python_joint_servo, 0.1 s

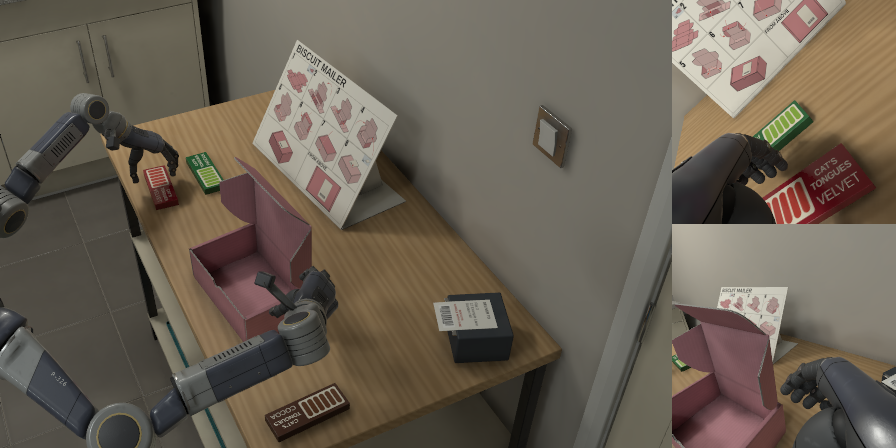R joints 50 69 -66 57 117 -69 -19, 604 -216 1021, -17 70 -70, 90 40 18, 72, tips 15 3 124, 21 91 125, 4 90 125, -13 91 122, -28 92 108. L joints 57 37 -28 77 37 -78 -30, 524 451 868, 0 0 -100, -100 8 0, 75, tips 15 -2 125, 21 -91 126, 4 -92 125, -13 -92 122, -27 -94 107. Torso joints 585. Base. Camera 216 -1198 2092, 33 68 -65, 90 -44 0
right.servo_j([0.873, 1.204, -1.155, 0.995, 2.046, -1.208, -0.338])
right.gripper.move(0.072)
right.move_thumb(0.015, 0.003, 0.124)
right.move_index(0.021, 0.091, 0.125)
right.move_middle(0.004, 0.090, 0.125)
right.move_ring(-0.013, 0.091, 0.122)
right.move_little(-0.028, 0.092, 0.108)
left.servo_j([0.993, 0.644, -0.493, 1.352, 0.641, -1.365, -0.532])
left.gripper.move(0.075)
left.move_thumb(0.015, -0.002, 0.125)
left.move_index(0.021, -0.091, 0.126)
left.move_middle(0.004, -0.092, 0.125)
left.move_ring(-0.013, -0.092, 0.122)
left.move_little(-0.027, -0.094, 0.107)
torso.move(0.585)
base.move(0.000, 0.000, 0.000)

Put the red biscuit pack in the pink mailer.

right.servo_j([0.875, 1.204, -1.155, 0.999, 2.046, -1.207, -0.336])
right.move_index(0.021, 0.090, 0.125)
left.servo_j([0.986, 0.617, -0.536, 1.308, 0.640, -1.283, -0.540])
left.gripper.move(0.074)
left.move_middle(0.004, -0.092, 0.126)
left.move_ring(-0.013, -0.093, 0.122)
left.move_little(-0.027, -0.094, 0.108)
